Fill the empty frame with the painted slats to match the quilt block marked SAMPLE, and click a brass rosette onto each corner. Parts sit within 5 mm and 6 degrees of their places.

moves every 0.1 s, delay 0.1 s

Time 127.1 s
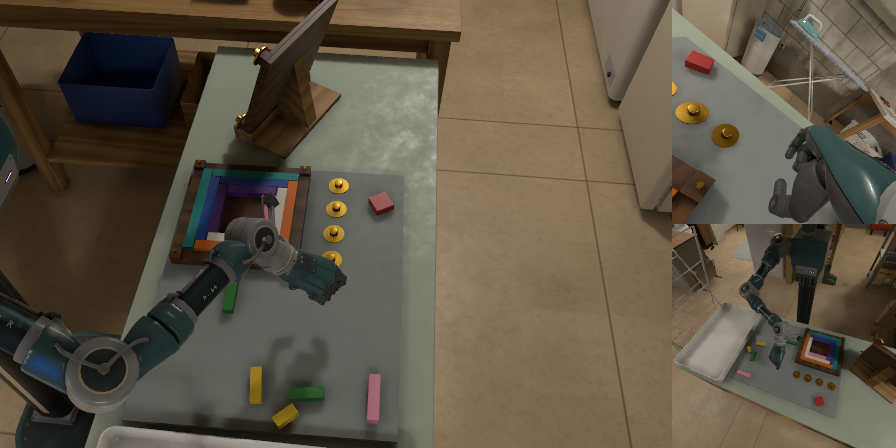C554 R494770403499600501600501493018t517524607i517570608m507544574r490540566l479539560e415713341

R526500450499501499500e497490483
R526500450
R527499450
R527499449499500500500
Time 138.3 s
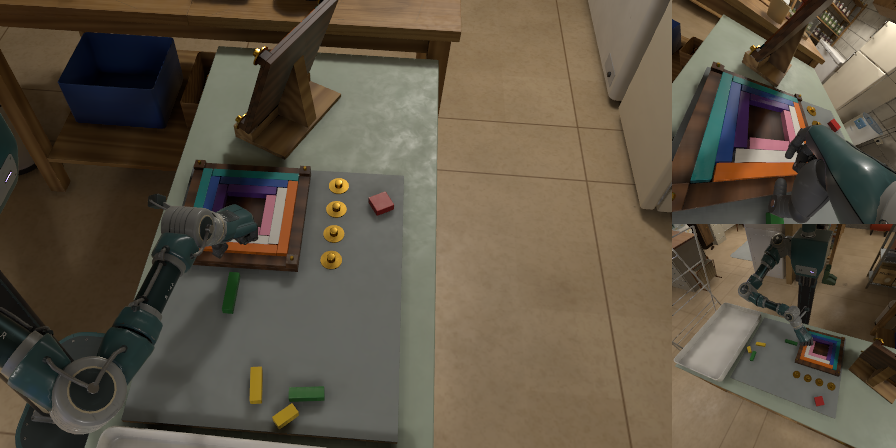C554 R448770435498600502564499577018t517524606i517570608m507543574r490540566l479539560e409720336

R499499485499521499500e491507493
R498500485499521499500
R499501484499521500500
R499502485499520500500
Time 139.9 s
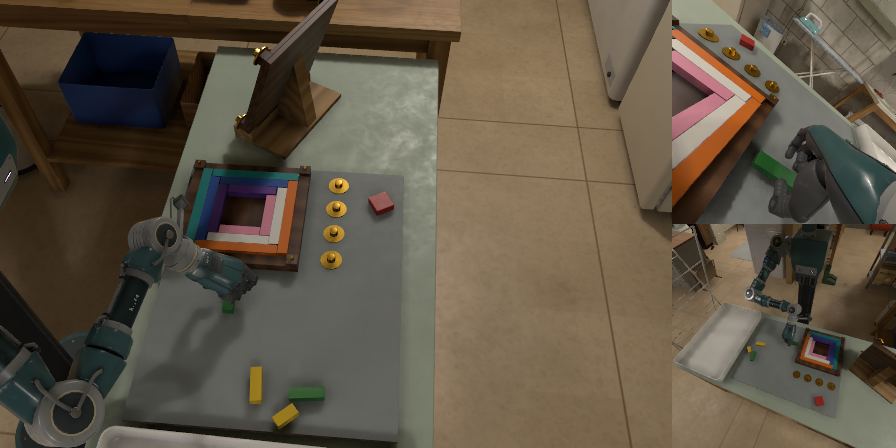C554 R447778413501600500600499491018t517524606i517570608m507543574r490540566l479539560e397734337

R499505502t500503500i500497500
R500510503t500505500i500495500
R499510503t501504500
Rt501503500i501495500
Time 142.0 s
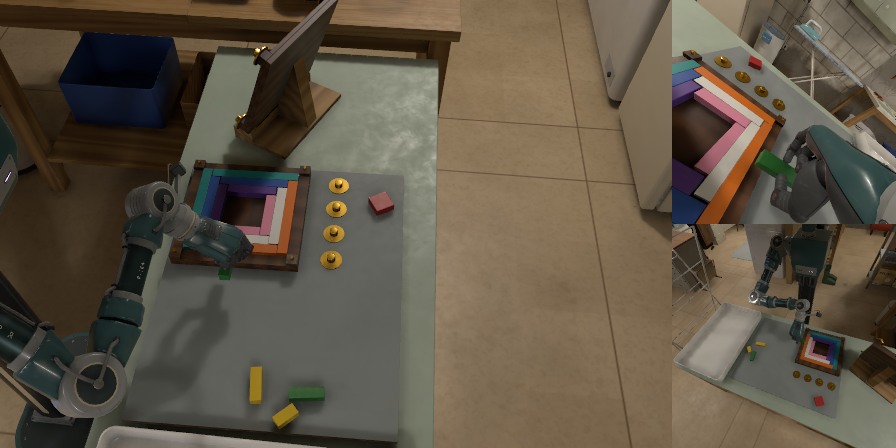C554 R446767431501600503600499491008t518530607i518562608m507543564r491541557l479540552e405734352

R495498553503500500500e507504547
R495500554503500500500e505503548
R495502551503500499500m500501499r500501499e506497543
R494505546503500499500e511489536
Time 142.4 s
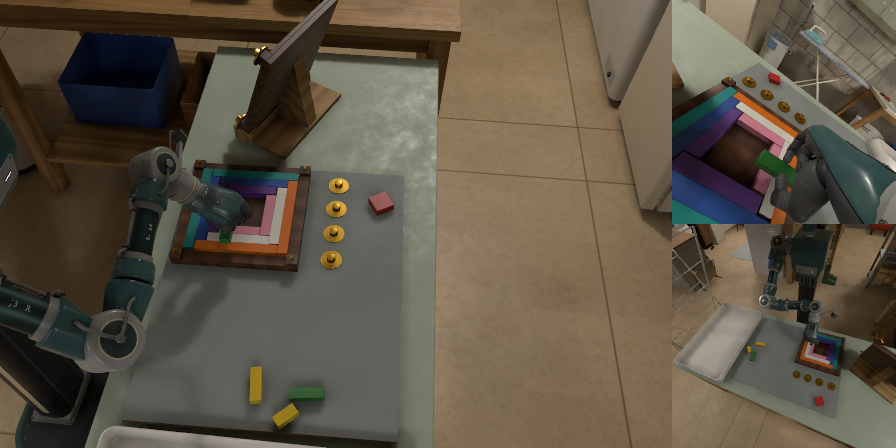C554 R445767453501600506600499491008t518530607i518562608m507545563r490542556l478541551e407735371

R496507537e513484527
R497507527502500500500e510487520
R498504517502500500500e504494512
Re500499505
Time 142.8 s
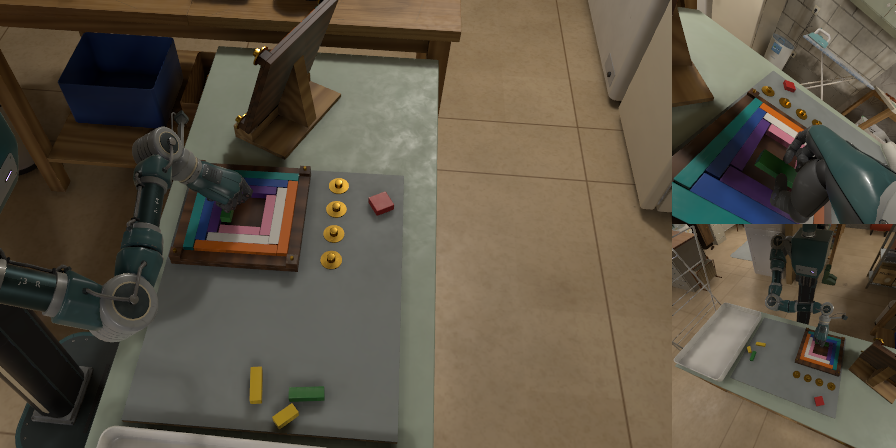C554 R444770465502600509600499491009t518530607i518562608m507545563r490542556l478541551e411730380

hold
hold
R499500500
R499501500
R499506500502500500500
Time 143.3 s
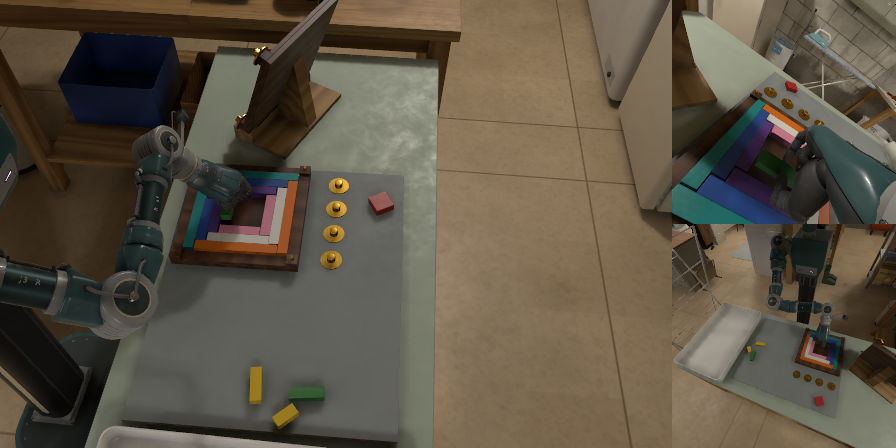C554 R444770465502600510600499491009t518530607i518562608m507545563r490542556l478541551e411730380

R499511500504499500500
R499511498
R499506497
R498506500495500500500
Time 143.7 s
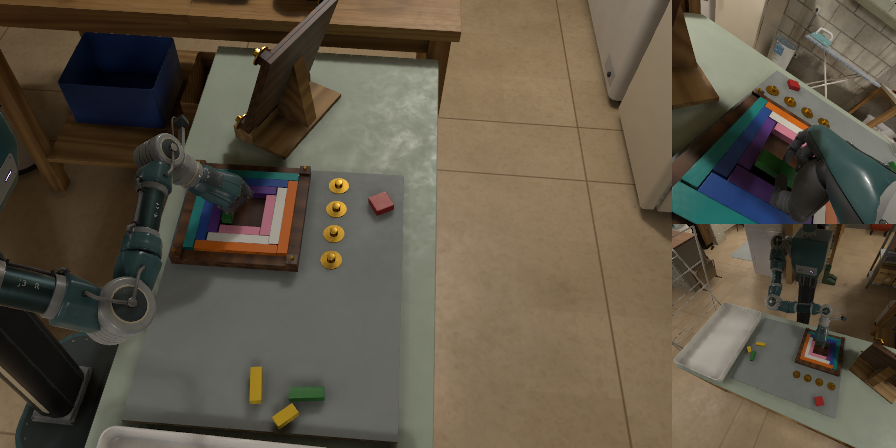C554 R444774465501599513600500492009t518530607i518562608m507545563r490542556l478541551e409733377

R497510503490500500500
R495509504491500500500
R494505502
hold
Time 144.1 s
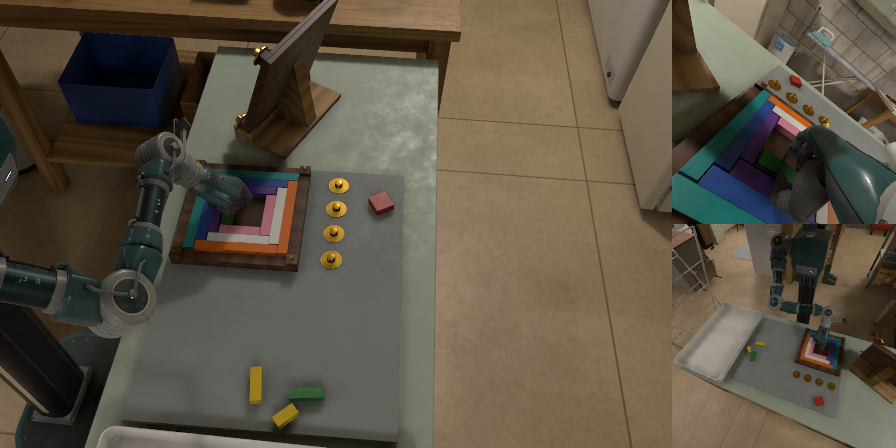C554 R442777465501600503600499492009t518530607i518562608m507545563r490542556l478541551e409732382

R497500500
R499500500
hold
hold
Rt500504498i501496498
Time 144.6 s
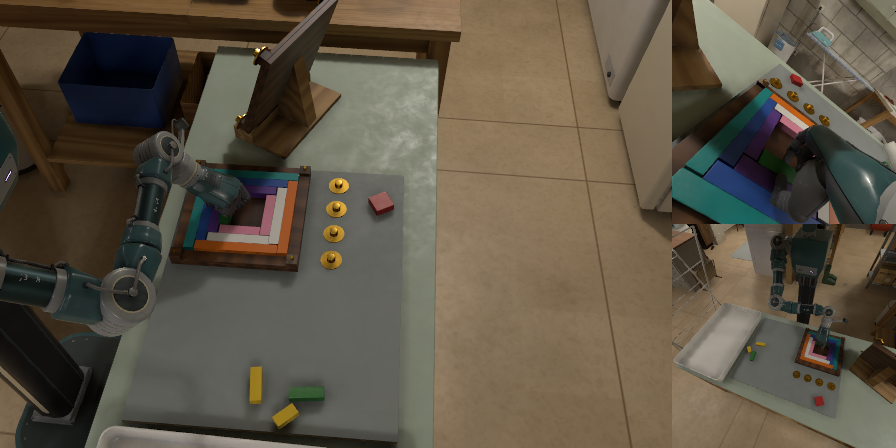C554 R442777465501600503600499492009t518530607i518562608m507545563r490542556l478541551e409732382

Rt500500499i500499500
Rt500499500i500501500
Rt500498500i500502500
Rt500497501i500503500
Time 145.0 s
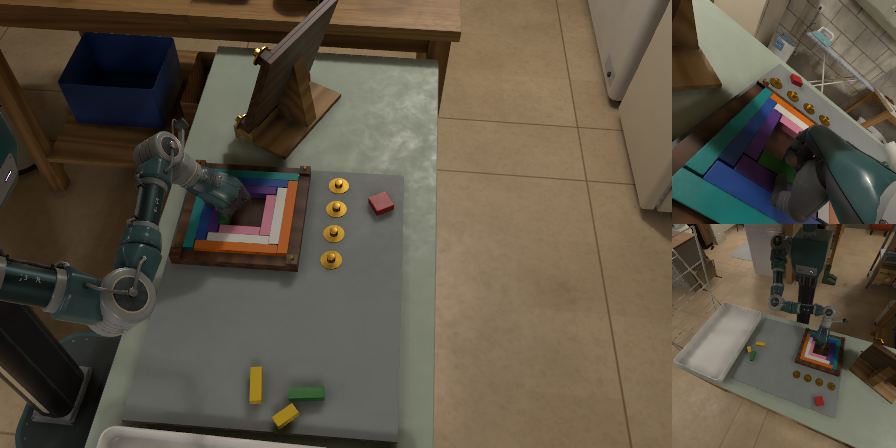C554 R442777465501600503600499492010t518529607i518563608m507545563r490542556l478541551e409732382

Rt500497500i500505500m500499504r500500503l500499501
Rm500498507r500499504l501498505
Rm500499507
R500500500i499500500m500500506r500499506l500500503
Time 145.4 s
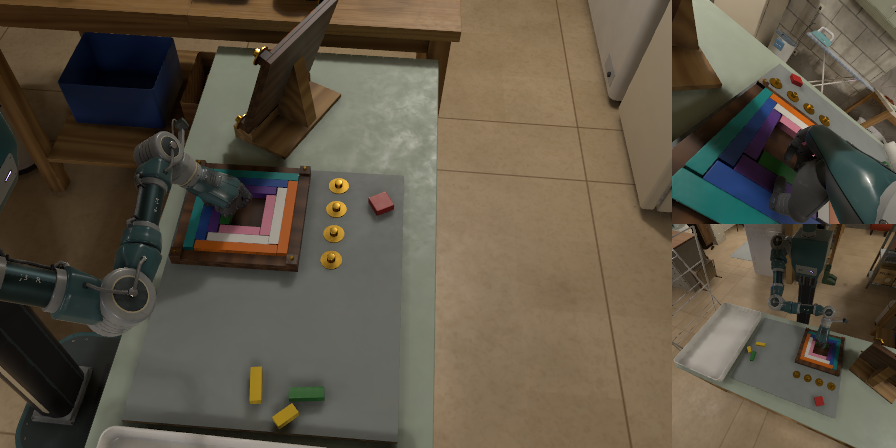C554 R442777465501600503600499492014t518526607i518568608m507543569r490541560l479539555e409732382

R500501500m500500504l500500502
Rm500500503r500499505l500500502
Rt499501500r500500502
Rl500500502
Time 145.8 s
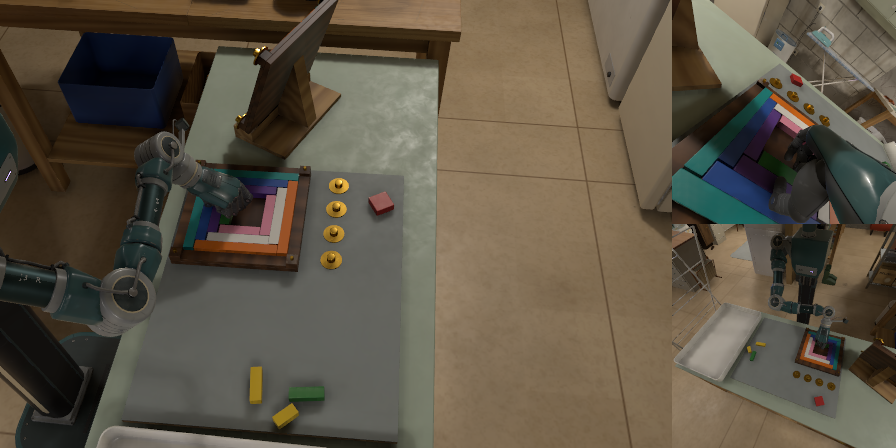C554 R442777465501600503600499492014t517527606i517567608m507544573r490540565l478540558e409732382

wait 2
R499493500t500497500i500503499m500500501r500500501e504495499
R500487498500499500500t500496500
R505483487500493500500t500497500
R510485474500486500500t500499500l501499501
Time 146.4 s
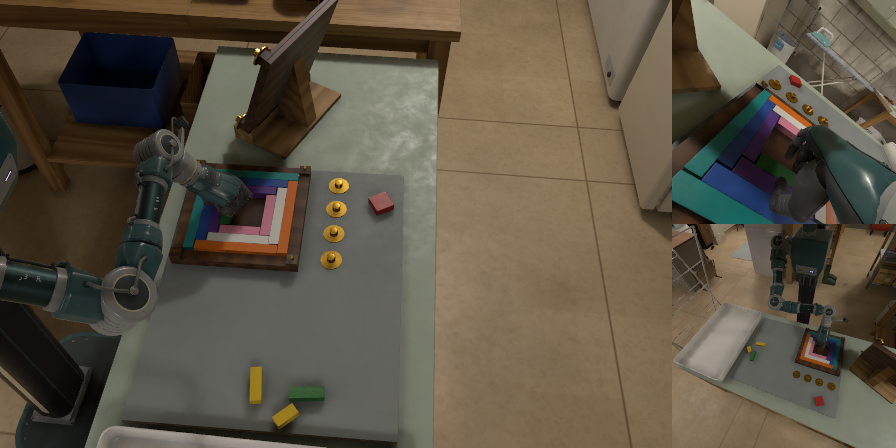C554 R442774464501600503600499493017t517524606i517570607m507544574r490540566l478540559e411730380

R516488461499481500500
R518492454499480501500e508484439
R520496452499479501500e503482437
R520498452500479500500e498480438
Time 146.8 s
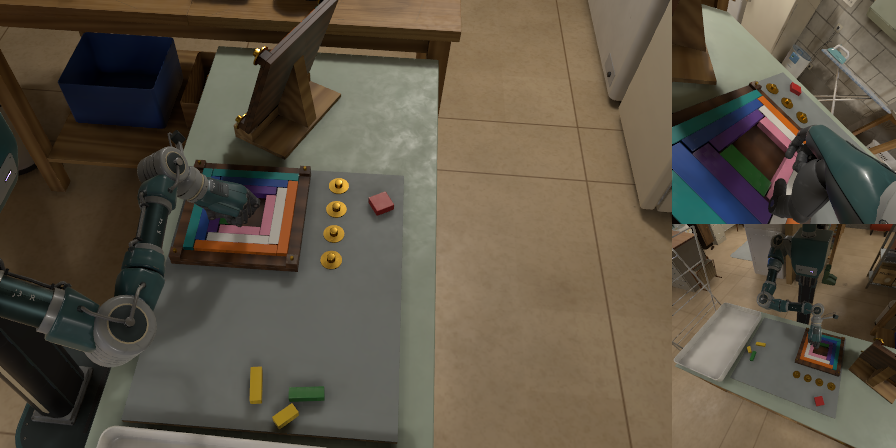C554 R449770448500600502598500518018t517524606i517570607m507544574r490540566l479539560e414724357

R519500453500479500500
R519500453500479500500
R520500454499479500500
R520500453499479500500
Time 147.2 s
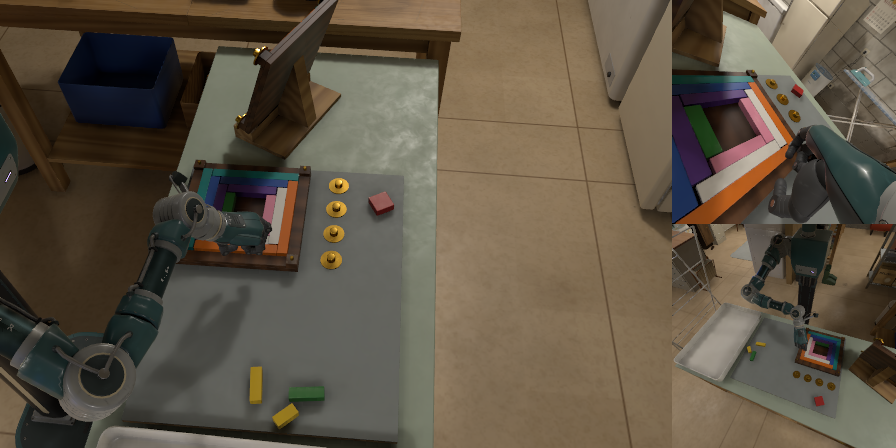C554 R457770429499600502589500546018t517524606i517570607m507544574r490540566l479539560e410716335

R520500453499478501500
R520500453500478501500e491471467
R520500454500479500500
R520499453500479500500
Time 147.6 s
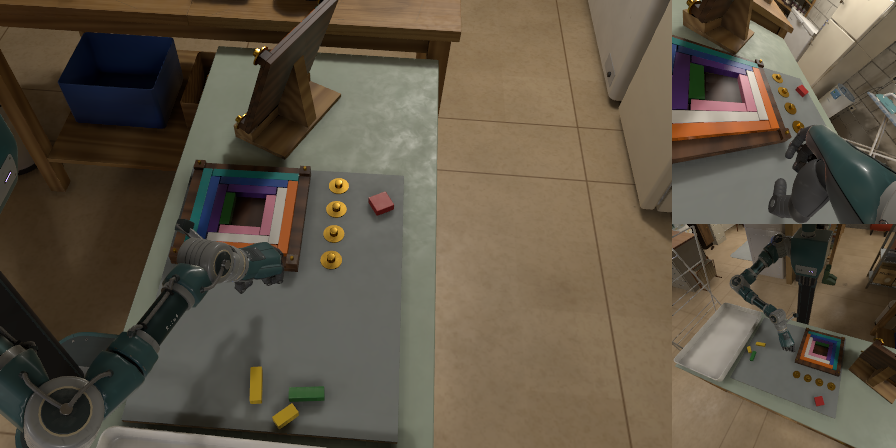C554 R465770409498600500571501571018t517524606i517570607m507544574r490540566l479539560e407705322

R519499453500479500500
R520499453500479499500
R519500454500478499500
R519500454499478500500
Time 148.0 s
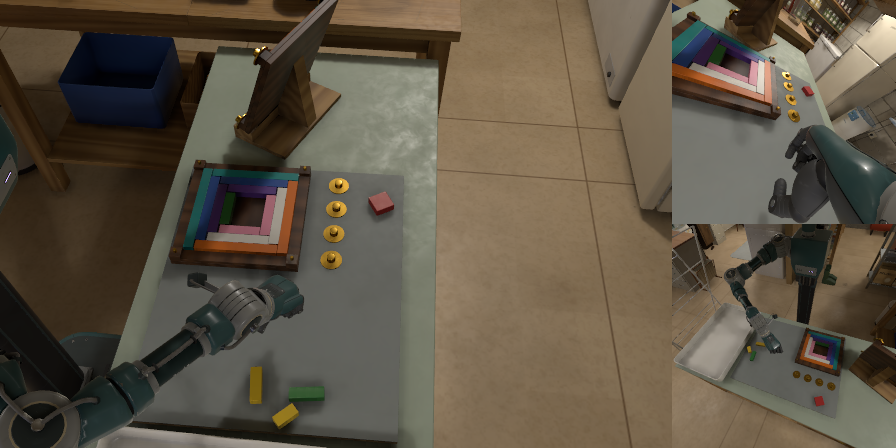C554 R475769387499600499545501589018t517524606i517570607m507544574r490540566l479539560e404703317

R520500454499478500500
R520502455499478500500
R518509459500479499500
R515515464500481499500
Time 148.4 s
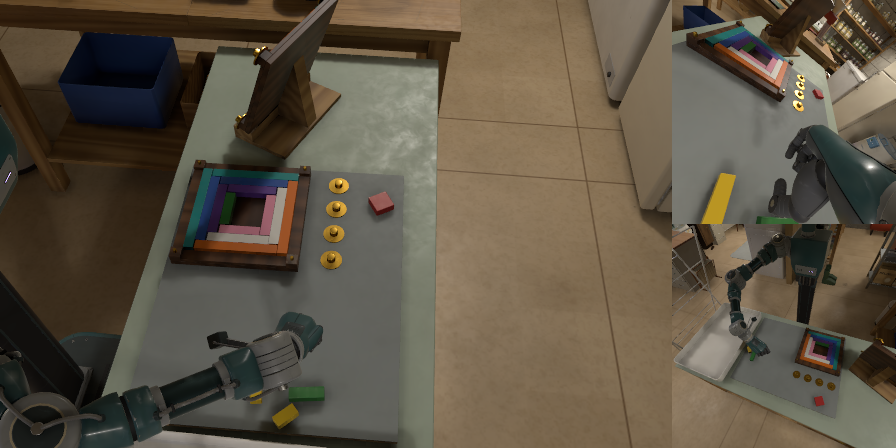C554 R482770371499600499520502598018t517524606i517570607m507544574r490540566l479539560e407705322

R511519472500484500500
R508517481499486500500
R503510491
R501503497499497499500
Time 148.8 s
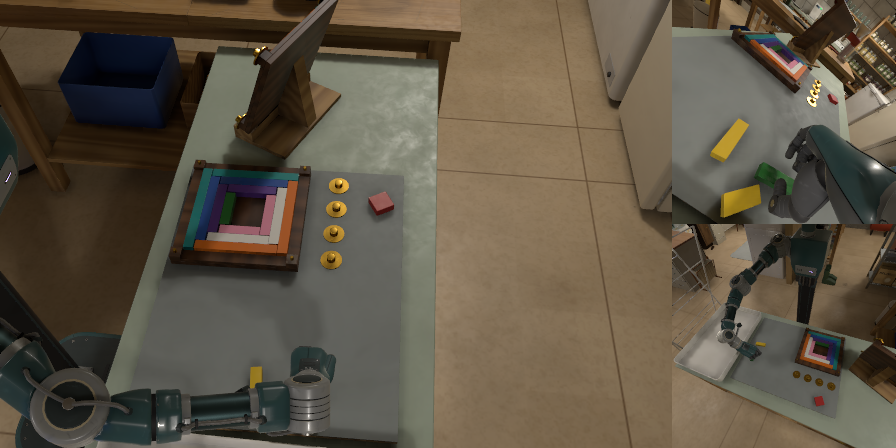C554 R486777360499600499499501600018t517524606i517570607m507544574r490540566l479539560e413707332

hold
hold
hold
hold
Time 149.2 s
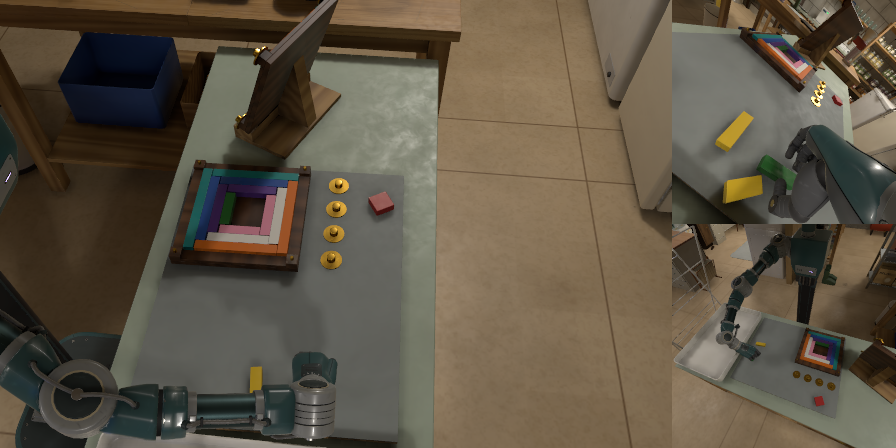C554 R487778360500600499498501600018t517524606i517570607m507544574r490540566l479539560e413707332

hold
R498498502
hold
hold
hold
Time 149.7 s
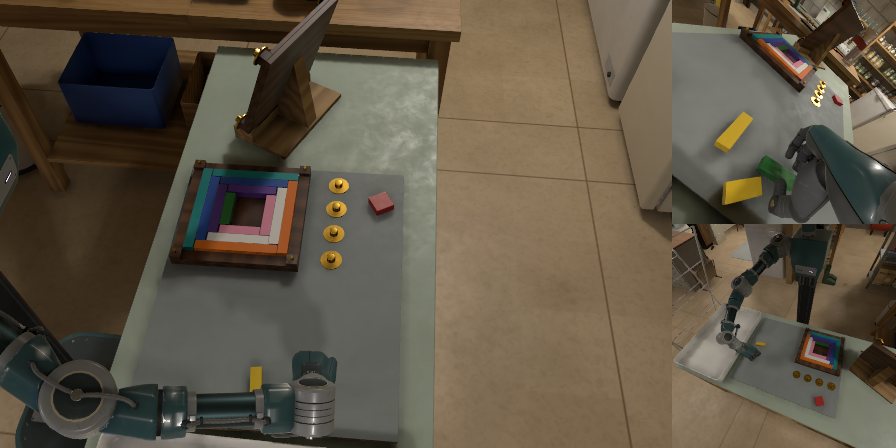C554 R486777360500600499498501600018t517524606i517570607m507544574r490540566l479539560e413707332

R498505500t500505500i500495500
R497510500
R497509500
R498503501i501495500
hold
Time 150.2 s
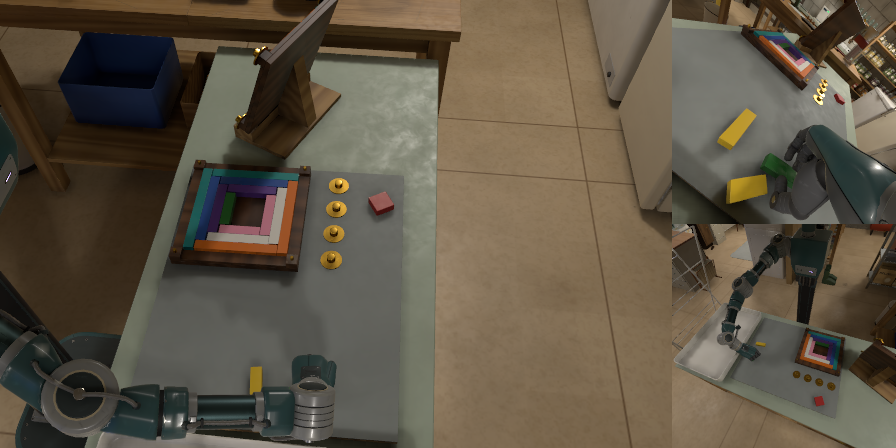C554 R486781359500600499498501600011t517528606i517565607m507544574r490540566l479539560e413709333

Rt501502500i501495500
Rt500503500i500495500
Rt501500500i499500500
Rt500502498i500497498m500500499r500500499l500501499
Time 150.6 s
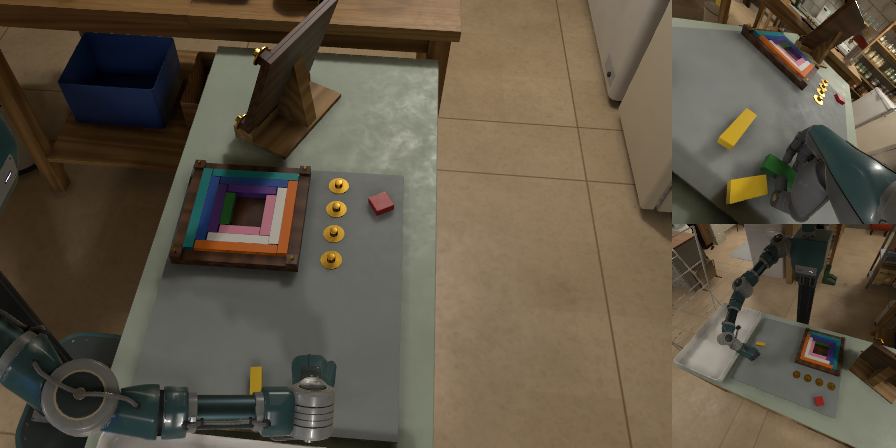C554 R486780359500600499498501600008t517529607i518561608m507544574r490540566l479539560e413709333

Rt501506496i501494496m500500497r500500497l500500497
Rt501508496i502492496l501500497
Rm500500497r500500497l501500497
Rt500508496i502490496m500500497r500500497l501501497
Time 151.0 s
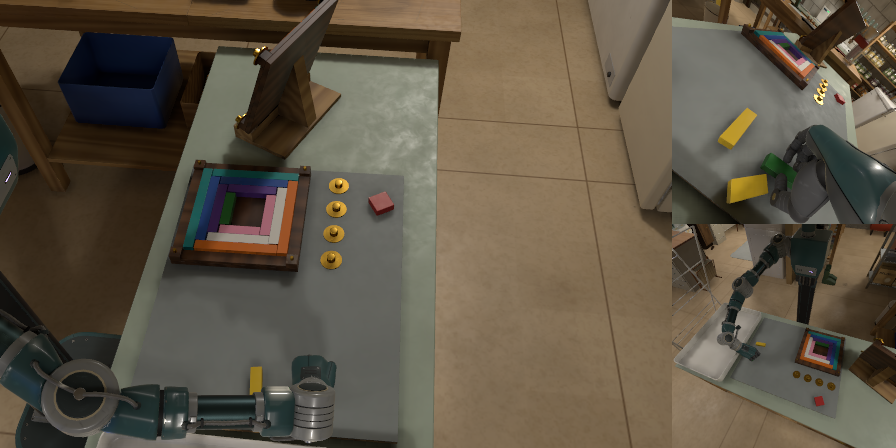C554 R486780359500600499498501600008t518530607i519562608m507544571r490540563l479539557e413709333

R498492501m500500497r500500497
R498480501m500500497r500500497l500500498
R497470508500500499500m500500497r500500497l500500498e497486485
R493468521e494486483
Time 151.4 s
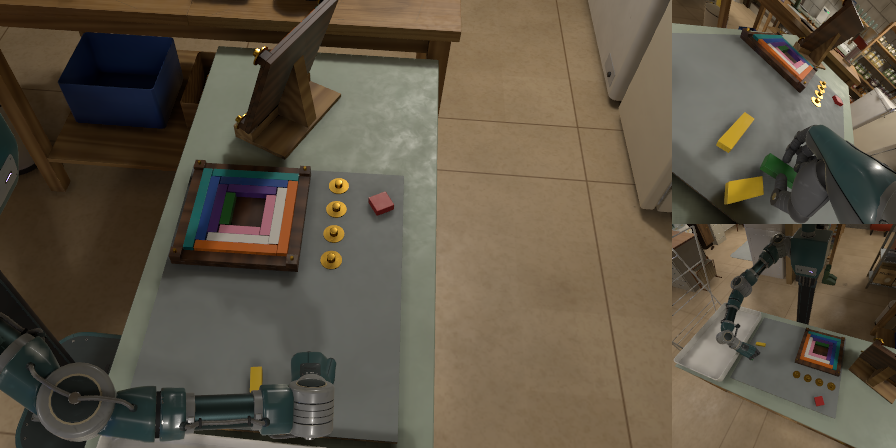C554 R486774360500600499498501600008t518530607i519562608m507544567r491540560l479540554e412706329

R487474536500500498500m500500497r500501497l500501498e494490485
R483482548500501498500e496497491
R482489555e497498497
R482495558501502499500i501490495m500501498r499501499l500501499e502502503
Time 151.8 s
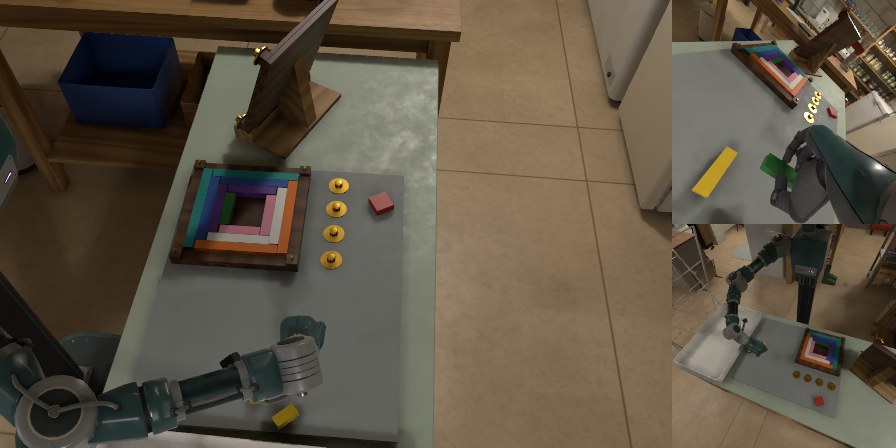C554 R481766377503600498499502600008t518530607i519562608m507544564r491541557l479541552e409703324

R482498558501501498500e504503507
R481500558500501498500e506504511
R481500557500501498500r500502499e508502514
R481500558500501498500
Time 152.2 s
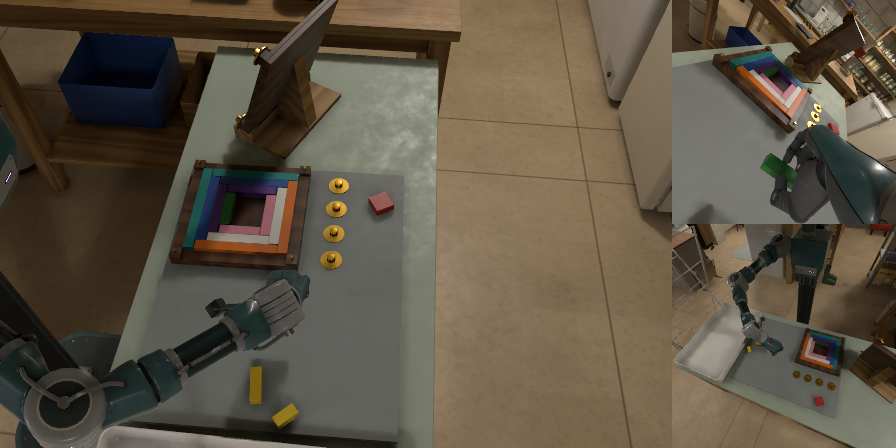C554 R474766401505600498501502600008t518530607i518562608m507545563r490542556l478541551e412704328

R482500557500501498500
R482499557500501498500
R481499557500502498500e514500526
R481499557e514499529
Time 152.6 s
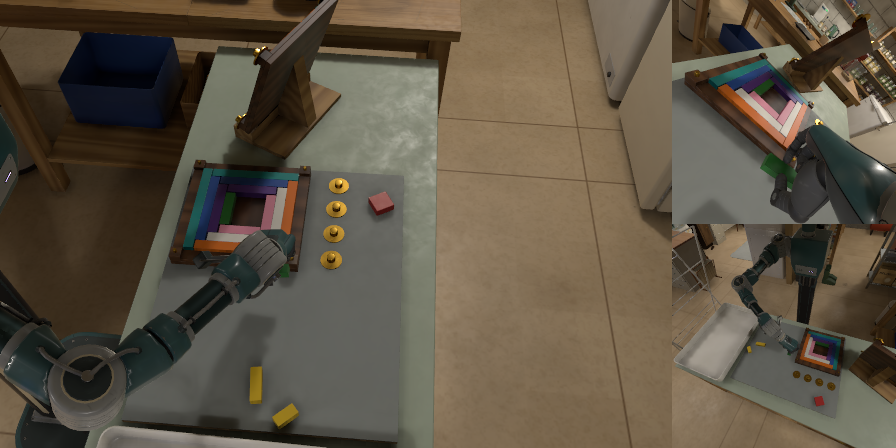C554 R467766423507600498502502600008t518530607i518562608m507545563r490543556l478541551e417704337

R482500557500501498500e514499532
R482500557500501498500e513500536
R481500558500501498500
R482500557500501498500
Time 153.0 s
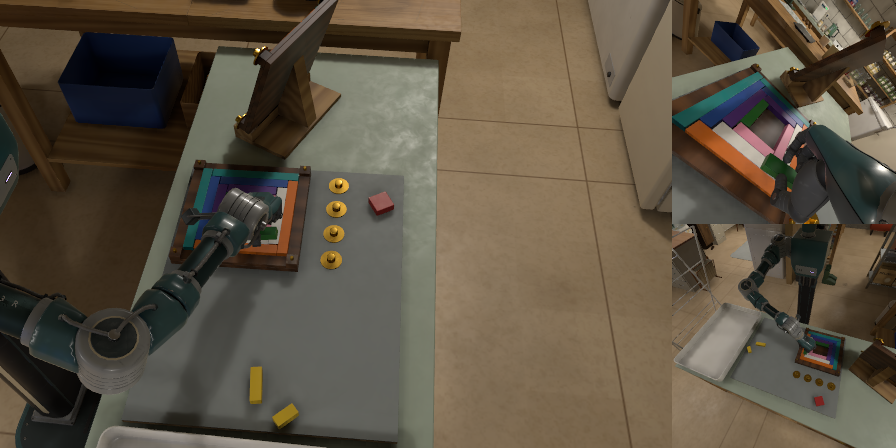C554 R461766446509600497504502600008t518530607i518562608m507545563r490543556l478541551e422704352

R483502554500502497500
R484505549
R486507540500501498500
R490507529
